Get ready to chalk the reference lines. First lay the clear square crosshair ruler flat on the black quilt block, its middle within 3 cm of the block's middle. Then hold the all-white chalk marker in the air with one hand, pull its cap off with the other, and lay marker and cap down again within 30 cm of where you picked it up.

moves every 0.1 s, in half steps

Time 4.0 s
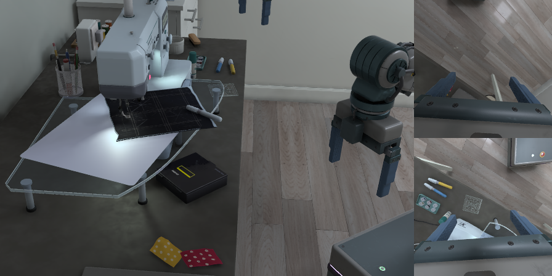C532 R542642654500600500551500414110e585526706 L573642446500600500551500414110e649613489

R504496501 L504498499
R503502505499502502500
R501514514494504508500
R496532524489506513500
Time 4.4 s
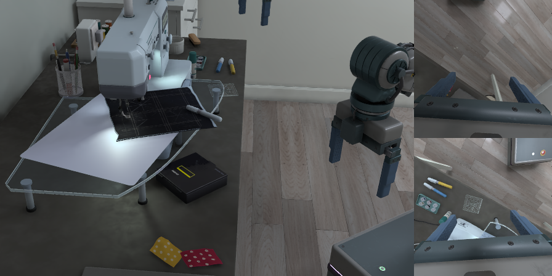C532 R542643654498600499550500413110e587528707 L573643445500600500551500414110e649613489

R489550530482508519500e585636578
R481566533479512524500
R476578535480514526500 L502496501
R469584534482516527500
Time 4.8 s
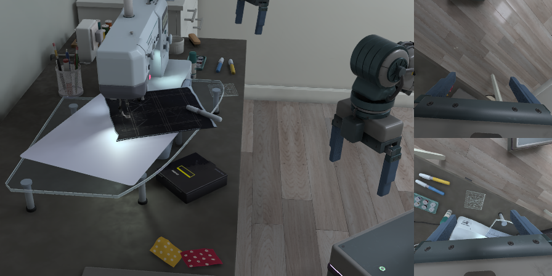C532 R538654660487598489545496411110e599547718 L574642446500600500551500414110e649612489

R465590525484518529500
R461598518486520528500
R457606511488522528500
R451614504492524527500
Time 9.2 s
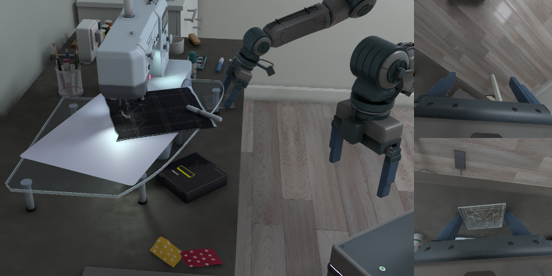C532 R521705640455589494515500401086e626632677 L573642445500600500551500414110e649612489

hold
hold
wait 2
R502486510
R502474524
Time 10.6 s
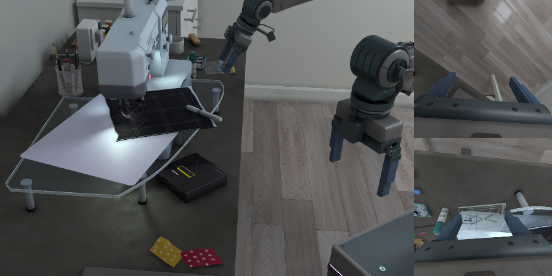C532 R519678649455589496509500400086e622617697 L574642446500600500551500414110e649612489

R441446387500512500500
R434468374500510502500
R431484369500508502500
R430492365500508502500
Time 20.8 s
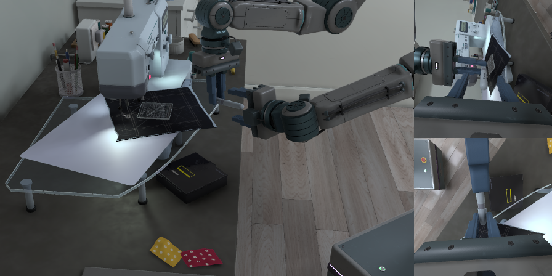C532 R513660549505599488420497440014e590617599 L522655537441523577517597484058e638611516

L506496501500500500460
L504496501500500500460
hold
hold
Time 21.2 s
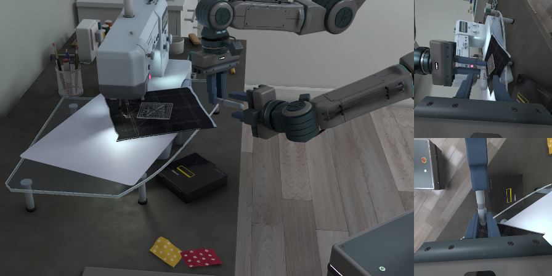C532 R513660549505599488420497440014e590617599 L522655537441523577518597484028e638611516

L504496499500500500461
hold
hold
hold
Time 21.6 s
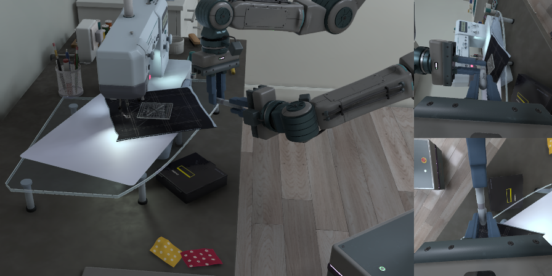C532 R513660549505599488420497440014e590617599 L522655537441523577518597484013e638611516

hold
L504494501
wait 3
R499500506
R495502514502500500500
R487506524
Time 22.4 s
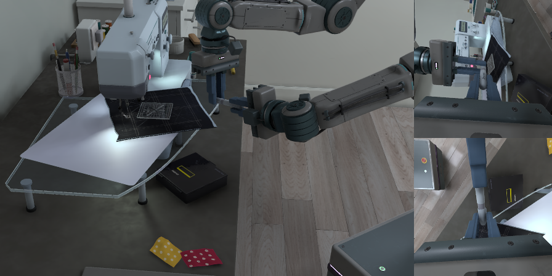C532 R513660549505599488420497440014e589617599 L522655537441524577518597484013e638611516

R476510537
R459518560
R446522567505500503500
R438530565513496509500
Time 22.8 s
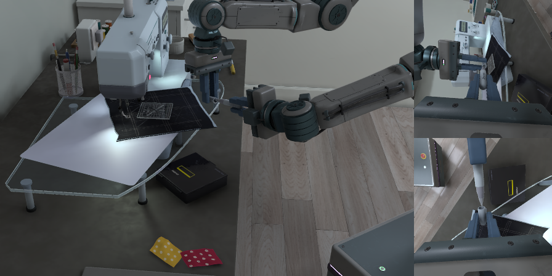C532 R508663556505599489420498440014e586615603 L522655537441523577518597484013e638611516

R435540553523494517500
R439552538532490521500
R446562524535490524500
R464570513530492520500 L506496499
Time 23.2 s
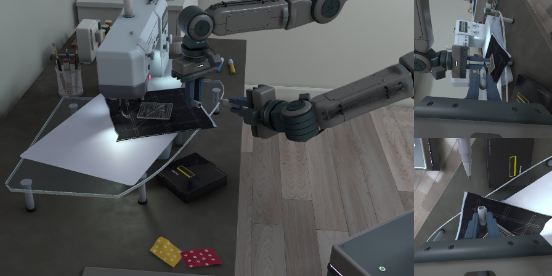C532 R498671564497600503423499436014e581610601 L522655537441523577518597484013e638611516

R479576507520494514500
R494564501
R500548502
R504526501
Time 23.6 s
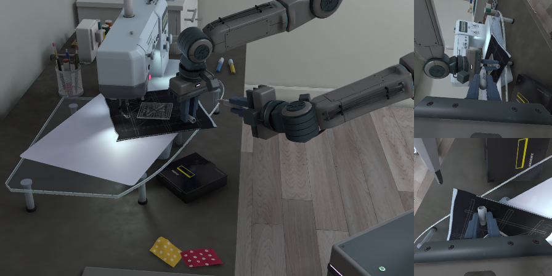C532 R495681564491599511424501435014e579605597 L522655537441523577518597484013e638611516

hold
hold
hold
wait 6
R504496501500500500515
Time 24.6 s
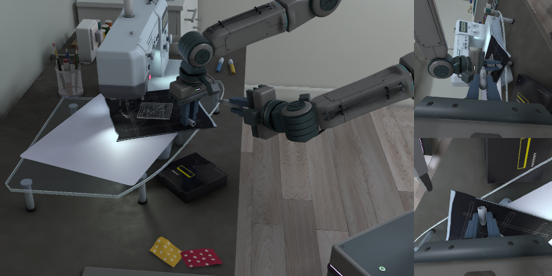C532 R495683564491599511424500434014e579605597 L522655537441523577518597484013e638611516

hold
hold
hold
hold
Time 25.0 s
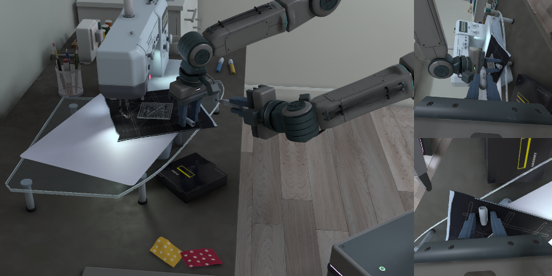C532 R495683564491599511424501434029e579604597 L522655537441523577518597484013e638611516

hold
hold
hold
R504480501
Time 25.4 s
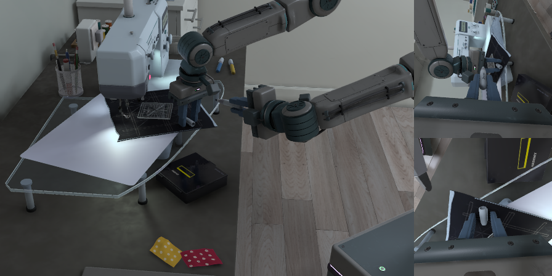C532 R495683564491599511424501434029e579604597 L522655537441523577518597484013e638611516

R506462501
R513432493496502499500
R525408484493502498503
R543394465488504493500
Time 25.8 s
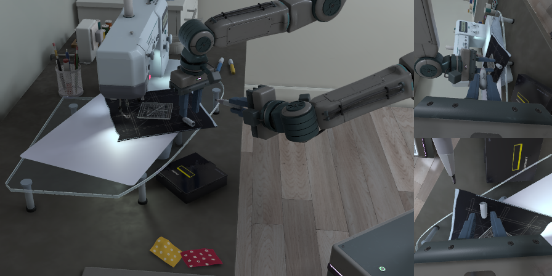C532 R496674563492599509424500435029e581608598 L522655537441523577518597484013e638611516

R564396449483504490506
R579402435478506487500
R587408427476506485508
R590416424475506483500
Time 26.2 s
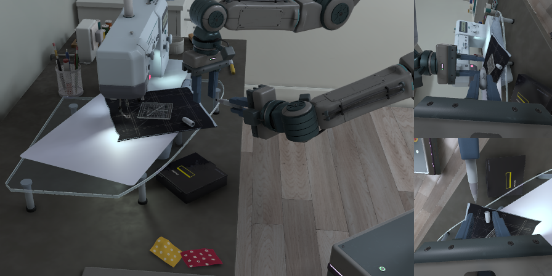C532 R507659554498600498422497437037e587614598 L522655537441523577518597484013e638611516

R587426425477506483500
R574462434482506486500
R558496444
R539520459
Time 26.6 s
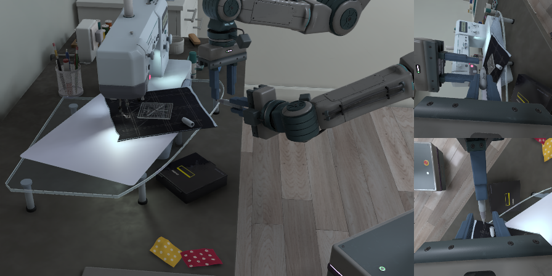C532 R518654544505599489420497440037e592617595 L523655537441523577518597484013e638611516

R526526471
R515520484
hold
hold
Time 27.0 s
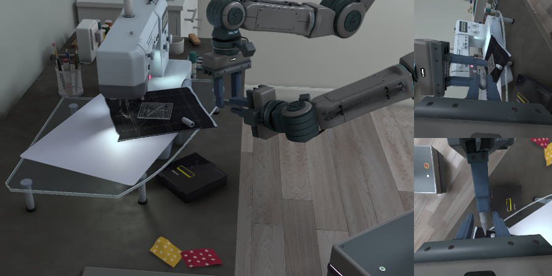C532 R520657541505599489420497440037e594618594 L522655537441523577518597484013e638611516

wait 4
R502498500
hold
hold
R502496500
hold
hold
R502498500500500500462
hold
hold
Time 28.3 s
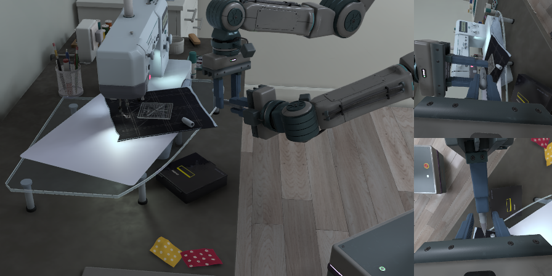C532 R520658541505599489420497440037e594618593 L522655537441523577518597484013e638611516

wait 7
L504496501500500500521
hold
hold
hold
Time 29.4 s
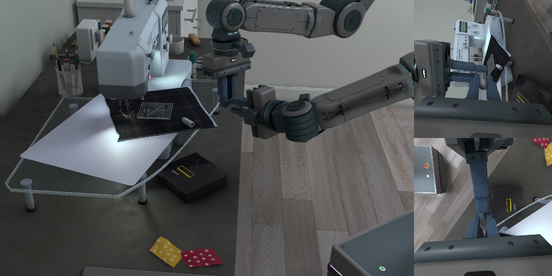C532 R519658541505599489420497440012e594618593 L522655537441523577518597484013e638611516

hold
hold
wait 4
R493500512
R482504527
